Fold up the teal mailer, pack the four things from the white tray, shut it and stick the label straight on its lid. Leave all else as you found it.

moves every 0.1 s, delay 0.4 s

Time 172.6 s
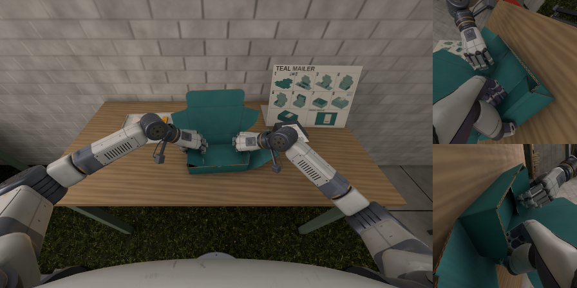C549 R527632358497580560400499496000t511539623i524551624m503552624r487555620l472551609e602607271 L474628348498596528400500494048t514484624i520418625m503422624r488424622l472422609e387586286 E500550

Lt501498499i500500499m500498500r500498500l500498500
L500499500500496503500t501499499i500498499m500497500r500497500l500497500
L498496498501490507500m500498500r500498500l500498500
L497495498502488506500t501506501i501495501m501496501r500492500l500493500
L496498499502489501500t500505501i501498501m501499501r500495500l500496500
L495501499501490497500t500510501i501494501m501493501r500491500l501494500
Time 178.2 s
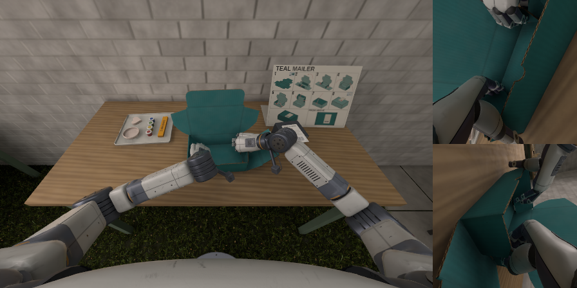C549 R526633358496580560400499495000t510540623i520552625m503552625r487555620l470550609e602608271 L477633337456588515474503403096t515510624i521397625m504396625r489393621l472397603e415611284 E500550

R500502502500500500500 L500501502500500500500r497502501
L500501502
hold
Lr498502501
hold
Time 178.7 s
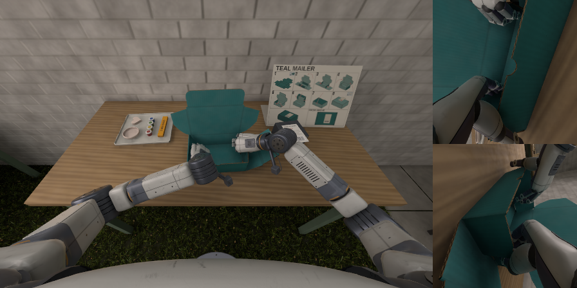C549 R526633357497580560400499495000t510540623i520553625m503552625r487555620l470551609e601609270 L476633337450585518470502405096t515511623i521397625m504395625r489394621l472396603e414610285 E500550

Lt500499500i499500500m500501500r499504501l500501501
R501508502498500499500 L494503500499504501500t500502500i500497499m500498500r499501500l500499499
R502515502497500499500t507526488l501498500 L487505498498511504500t500499500i501500500m500501500r499503500l500501500
R503517502 L482506497498516504500t500504499i501496498m500496499r499498499l500497498
R503517502 L482505499499519502500t500502499i500498499m500501500r499503501l499497499
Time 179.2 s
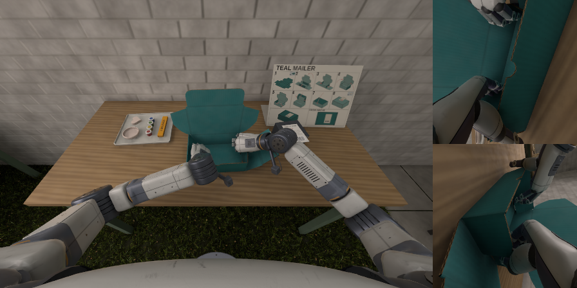C549 R526633357496580560400499495000t511540623i520553625m503552625r487555620l471551609e602608270 L476633337450585518469503405096t515511623i521397625m504395625r487394622l472396603e414609284 E500550

L485504503499519500500m500498500r499502501l499496498
L486503505498519499500t500499500r499501501l499500500
L488502507498518498500t500497501r500501500l500503502
L490501508497516498500t500493502i500503501m500502500r500502501
L493501509497514498500
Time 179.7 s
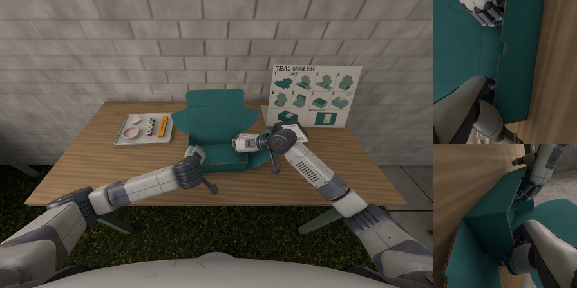C549 R526634358496580560400499495000t509540622i520553625m503552625r487555620l470551610e601609270 L471634336452583530447500415096t515513622i521393624m504394625r487390620l472396602e403606282 E500550

L494502510497513498500t500491503i500506503m500507501r500501500l501500500
L495502509497511498500t500494502r500502501l500501500
L496502508497510498500t500493502i500506502m499507501e486484499
L497502508497510499500r500501500l499497498
L497502508497510500500r500501500l500494497
